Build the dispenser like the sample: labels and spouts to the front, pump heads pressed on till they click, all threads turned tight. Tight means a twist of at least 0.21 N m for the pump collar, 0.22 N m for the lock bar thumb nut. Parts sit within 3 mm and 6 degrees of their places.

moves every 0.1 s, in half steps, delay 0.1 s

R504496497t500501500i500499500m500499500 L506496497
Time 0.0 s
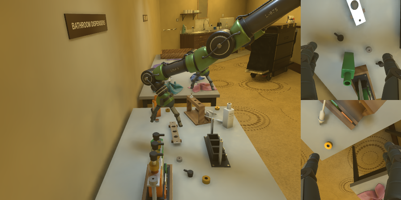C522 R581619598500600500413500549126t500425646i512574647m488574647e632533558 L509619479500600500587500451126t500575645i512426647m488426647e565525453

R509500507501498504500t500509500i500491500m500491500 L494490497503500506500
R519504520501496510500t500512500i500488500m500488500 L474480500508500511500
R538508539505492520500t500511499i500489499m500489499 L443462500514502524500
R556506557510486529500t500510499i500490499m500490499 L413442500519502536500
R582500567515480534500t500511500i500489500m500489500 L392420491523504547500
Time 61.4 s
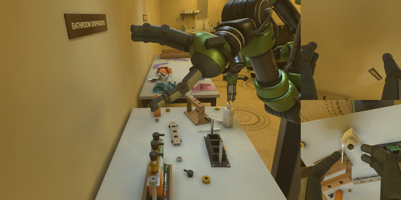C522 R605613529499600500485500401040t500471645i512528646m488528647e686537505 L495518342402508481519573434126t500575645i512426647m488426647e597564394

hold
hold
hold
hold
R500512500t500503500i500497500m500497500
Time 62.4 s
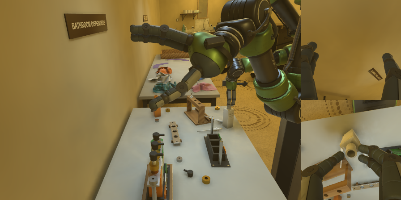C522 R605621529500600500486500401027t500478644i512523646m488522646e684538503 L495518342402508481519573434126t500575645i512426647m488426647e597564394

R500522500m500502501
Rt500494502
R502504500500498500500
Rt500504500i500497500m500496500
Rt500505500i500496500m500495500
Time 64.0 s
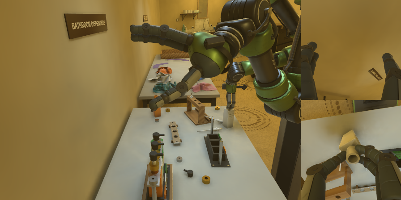C522 R605625529500600500487500401012t500486644i512516646m488514646e683539503 L495518342402508481519573434126t500575645i512426647m488426647e597564394

hold
R498482500
R494464499
R477452493500496500500
R455448484500494500500
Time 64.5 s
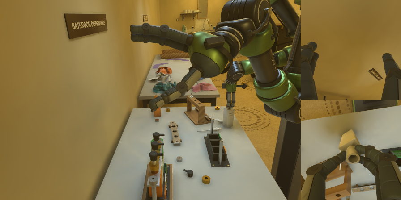C522 R605623529500600500486500401012t500486644i512516646m488514646e683539504 L495518342402508481519573434126t500575645i512426647m488426647e597564394

R425454472500488500500
R402460461498484498500
R382466452498478498500
R373470447496474499500
R368472440496470499500
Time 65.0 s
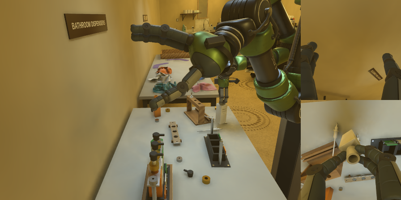C522 R590614524500600500495500400012t500486644i512516646m488514646e673547517 L495518342402508481519573434126t500575645i512426647m488426647e597564394

R364472436496468499500
R363474430496464499500
R365474428496462499500
R366476424496460499500
R370476419496458501500t500522490
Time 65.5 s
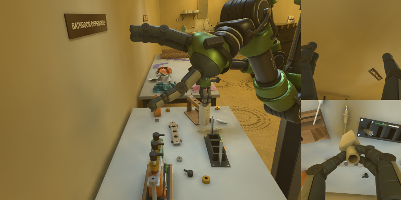C522 R561609512502600497518497402012t500486644i512516646m488514646e646560518 L495518342402508481519573434126t500575645i512426647m488426647e597564394

R373474415496456501500
R378472410494456501500
R391470402494458501500
R407472398494460501500
R440472403496466501500
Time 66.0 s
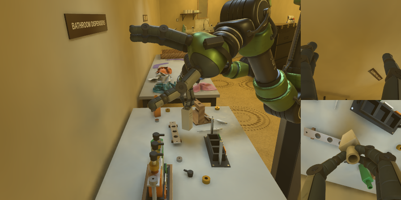C522 R535604494504600496547494412012t500486644i512516646m488514646e620565511 L495518342402508481519573434126t500575645i512426647m488426647e597564394

R475476411496472501500
R520480427496476501500
R558484439494476501500
R601492458494474501500
R630500474494470501500
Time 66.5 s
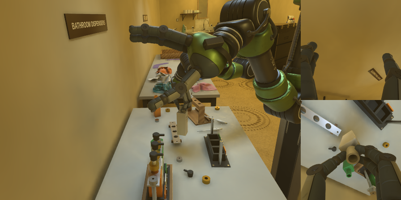C522 R530600476505600494564492424012t500486644i512516646m488514646e612564507 L495518342402508481519573434126t500575645i512426647m488426647e597564394

R648510489496470501500
R650518501496472501500
R635526509496478499500
R613534514496484499500
R576542511498490498500i500479490
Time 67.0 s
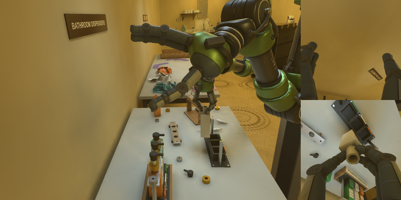C522 R557603473505600493578491438012t500486644i512516646m488514646e632563521 L495518342402508481519573434126t500575645i512426647m488426647e597564394

R546542508498494498500
R521532503
hold
hold
hold
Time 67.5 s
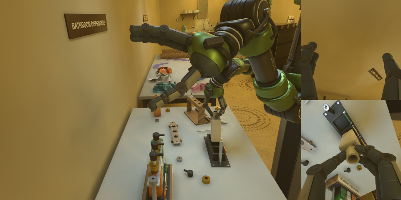C522 R567610474507599492581490442012t500485644i512516646m488514646e638561530 L495518342402508481519573434126t500575645i512426647m488426647e597564394

hold
R502500502498498500500
R500504502498494498500
R498508502495490497500
R498512502494490497500
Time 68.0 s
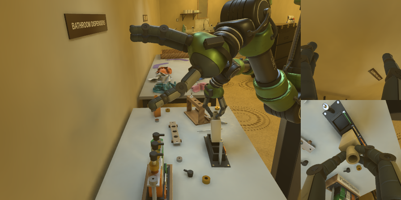C522 R567610474507599491582489443012t500485644i512516646m488514646e638560530 L495518342402508481519573434126t500575645i512426647m488426647e597564394

R500512502494490497500
R500512502
R502512502
R500512502
R499508506
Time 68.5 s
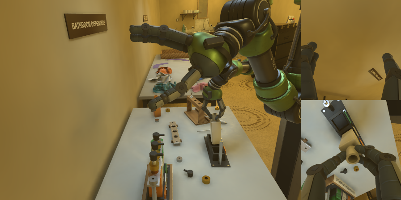C522 R567613474510599488584486448012t500485644i512516646m488514646e640560530 L495518342402508481519573434126t500575645i512426647m488426647e597564394

hold
R499500506502500502500
R502500502
R506500497505500505500
R509502493507500505500
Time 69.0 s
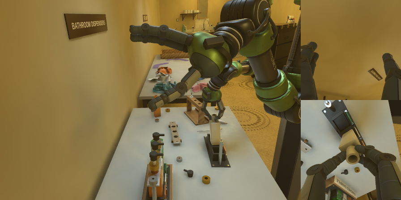C522 R566615475509599489585486448012t500485644i512516646m488514646e640560529 L495518342402508481519573434126t500575645i512426647m488426647e597564394

R513502490509500507500
R512504488509500507500
R512504488507500507500
R510504488507500507500
R509508493
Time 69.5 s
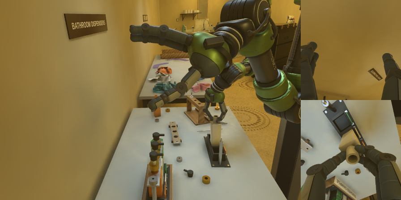C522 R568616473505600495585493448012t500485644i512516646m488514646e637560531 L495518342402508481519573434126t500575645i512426647m488426647e597564394

R506510497
R504512499
R502512502
R502512502t500521490i500479490m500480491
R502514502
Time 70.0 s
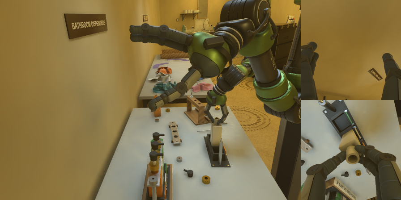C522 R569618472503600497585496448012t500485644i512516646m488514646e636560532 L495518342402508481519573434126t500575645i512426647m488426647e597564394

R502514500
R502514500
R502512500
R502512502
R502512502
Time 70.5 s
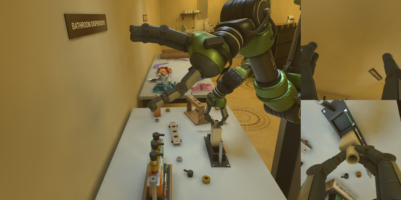C522 R569621472503600497585496448012t500485644i512516646m488514646e636561532 L495518342402508481519573434126t500575645i512426647m488426647e597564394

R502512502
R502512500
R502512500
hold
R502504502
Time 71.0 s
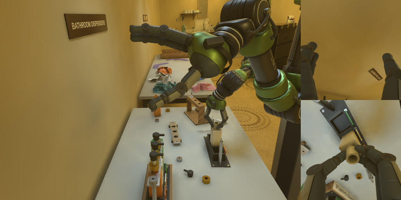C522 R569624472503600497585496448012t500485644i512516646m488514646e636561531 L495518342402508481519573434126t500575645i512426647m488426647e597564394

R502502502
hold
R502498502
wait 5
R502500500t500519492i500481491m500482492
Rt500509497i500491497m500492497
Rt500499500i500501500m500501500
Rt500498500i500502500m500502500
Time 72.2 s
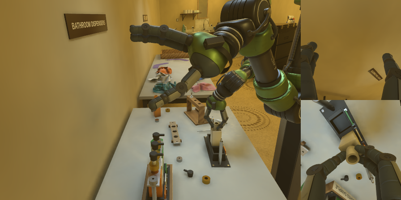C522 R569624472503600497585496448015t500484645i512517646m488515646e636561531 L495518342402508481519573434126t500575645i512426647m488426647e597564394

Rt500498500i500502500m500502500
Rt500497500i500503500m500503500
Rt500492500i500507500m500509500
Ri500509500m500510500
Ri500505500m500507500
Ri500501500m500502500
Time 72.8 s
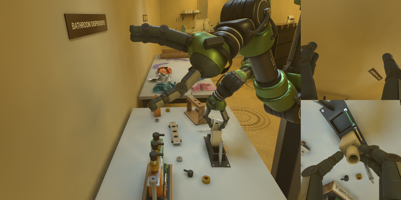C522 R569625472503600497585496448032t500476645i512525646m488525646e636561531 L495518342402508481519573434126t500575645i512426647m488426647e597564394

hold
R502486502
R502466502t500497500i500502500m500502500
R502444502500502502500t500496500
R500428500498504502500
R486422498497510505500
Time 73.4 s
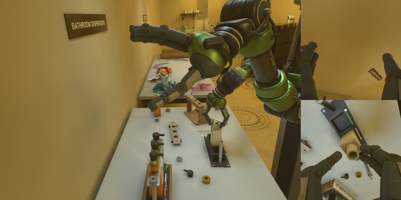C522 R569620472503600497585496447037t500472645i512527646m488527647e636560532 L495518342402508481519573434126t500575645i512426647m488426647e597564394

R467426493495518507500m500501500
R431436485492532513500
R398450476488546518500
R369462470485560520500
R354474466481570521500
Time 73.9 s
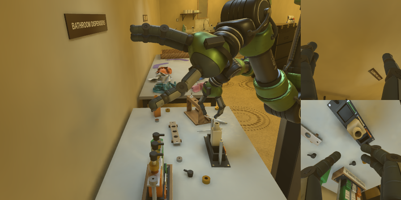C522 R559606470495600492576498435040t500471645i512528646m488528647e633562525 L495518342402508481519573434126t500575645i512426647m488426647e597564394

R346482465480578517500
R343488463480582515500
R343494463481582509500
R343500463482580504500
R352506466484572500500
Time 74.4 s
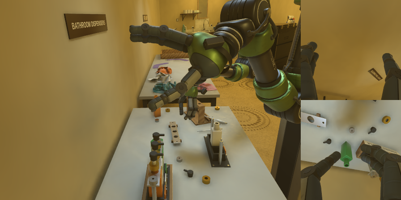C522 R527603463478597486532494405040t500471645i512528646m488528647e612564505 L495518342402508481519573434126t500575645i512426647m488426647e597564394

R362514469487562496500
R387524475496548486500
R417534483505534477500
R448538489512522468500
R473538494515512464500
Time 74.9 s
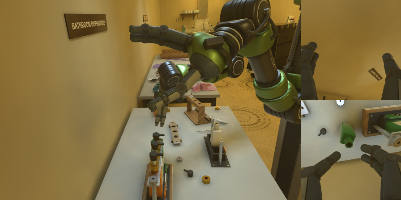C522 R500607457479597490490488401040t500471645i512528646m488528647e584555489 L495518342402508481519573434126t500575645i512426647m488426647e597564394

R488534498514508468500
R498532500511504476500
R502524502506502485500
hold
hold
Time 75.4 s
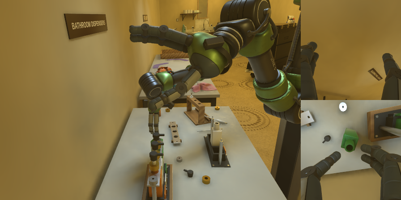C522 R496614456499600499482499402040t500471645i512528646m488528647e568544481 L495518342402508481519573434126t500575645i512426647m488426647e597564394

R503500504
hold
hold
hold
hold
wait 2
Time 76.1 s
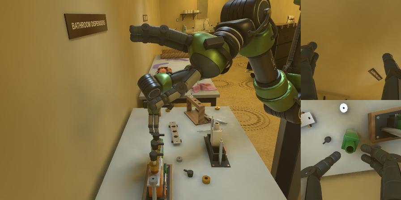C522 R496615456500600500482500402040t500471645i512528646m488528647e567544481 L495518342402508481519573434126t500575645i512426647m488426647e597564394

R505496503
hold
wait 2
R503514506502502500500i500499500m500498500
R503528506t500504500i500496500m500495500
R503540508502504500500m500496500
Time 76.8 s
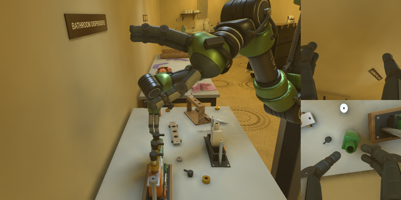C522 R496615456500600500482500402040t500471645i512528646m488528647e568544481 L495518342402508481519573434126t500575645i512426647m488426647e597564394

R503544506
R503542506t500505499i500496499m500495499
R503536504t500501500i500499500m500499500
R502522502t500507498i500494499m500494498
Rt500499501i500501501m500502501
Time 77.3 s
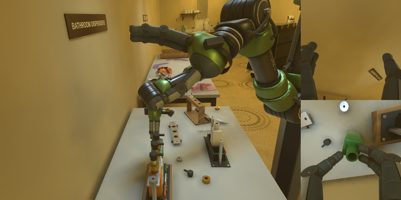C522 R497624457500600501480501402029t500476644i512522646m488522646e565541480 L495518342402508481519573434126t500575645i512426647m488426647e597564394

Rm500502501
Rt500501502i500498501m500498501
Rt500504500i500496500m500495500
Rt500505500i500495500m500495500
Rt500505500i500495500m500495500
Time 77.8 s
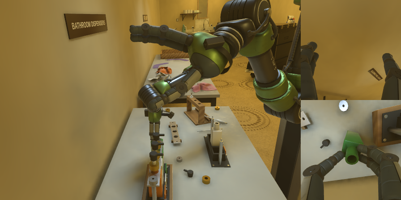C522 R497625457500600501480501402024t500479646i512520647m488520647e564541480 L495518342402508481519573434126t500575645i512426647m488426647e597564394

Rt500505500i500495500m500495500
Rt500505500i500499500m500495500
Rt500505498i500496498m500496498
Rt500514493i500488495m500489495
Rt500523488i500480492m500482492
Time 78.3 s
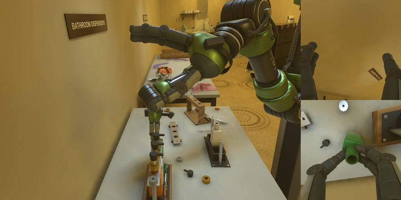C522 R497625457500600501480501402016t500484646i512517647m488516647e564541480 L495518342402508481519573434126t500575645i512426647m488426647e597564394

Rt500524487i500479491m500480491
Rt500523488m500480491
hold
Rt500522489
hold
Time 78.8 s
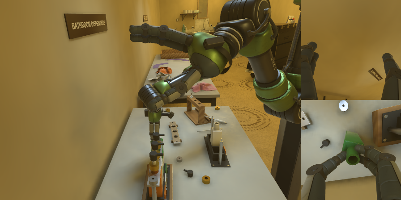C522 R497625457500600501480501402013t500486644i512516646m488515646e564541480 L495518342402508481519573434126t500575645i512426647m488426647e597564394

hold
R502484502
R502468502498500502500
R502456502497496508500
R504450501494492515500
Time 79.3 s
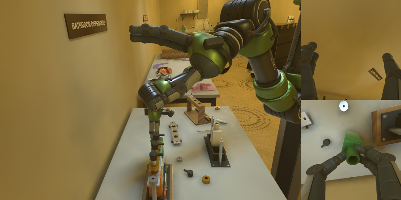C522 R496623457500600500480500402013t500486644i512516646m488515646e565542480 L495518342402508481519573434126t500575645i512426647m488426647e597564394

R508438503491486521500
R511424507491480525500
R519404509495468525500
R530388512501458520500
R549384517506446515500
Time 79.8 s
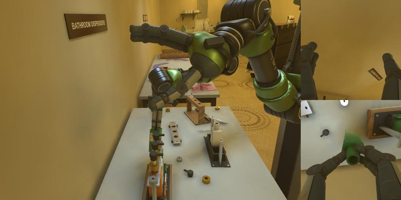C522 R498609458485599495494494400013t500486644i512516646m488515646e578552486 L495518342402508481519573434126t500575645i512426647m488426647e597564394

R568388525512438510500
R592406536517428506500
R611424541520422501500
R624446547522418499500
R628462549520416499500
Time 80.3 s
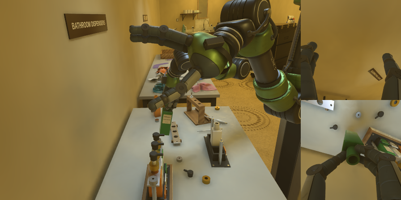C522 R514589463482598496541504409013t500486644i512516646m488515646e596561495 L495518342402508481519573434126t500575645i512426647m488426647e597564394

R628476549520416499500
R628486549520416497500
R628494549520416495500
R630500548519416493500m500479490
R632510550519416491500
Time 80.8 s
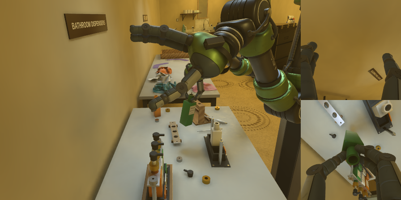C522 R540585472486599501585513449013t500486644i512516646m488515646e622564513 L495518342402508481519573434126t500575645i512426647m488426647e597564394

R634518550519418491500
R624530547515428492500
R607538540513438492500
R583550531509452493500
R562558524507460493500
